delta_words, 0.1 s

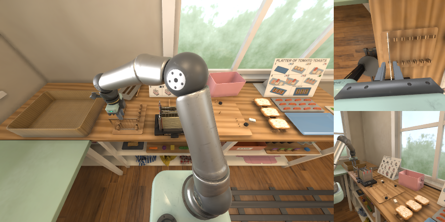R -257 500 382, 0 100 0, -1 0 100, 20. Base. Camera 1481, 0 77 64, 100 0 0

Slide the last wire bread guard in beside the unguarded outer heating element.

R left 3 down 18 tipaway 0 B500500500
